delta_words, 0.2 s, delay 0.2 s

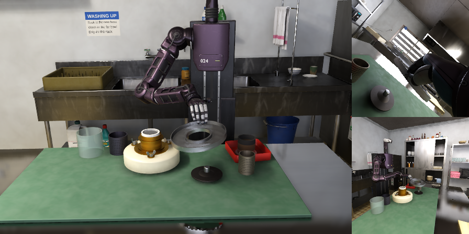R 98 416 1162, 12 75 -65, 13 -66 -74, 0, tips 18 41 102, 17 51 105, 5 43 104, -10 40 100, -23 44 91. Base. Camera 601, -1 32 95, 100 2 0

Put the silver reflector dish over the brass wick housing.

R left 77 up 31 away 42 tipaway 4 cw 5 tipleft 3t492525483i499477489m499491495r500499499l500500500 B500500500
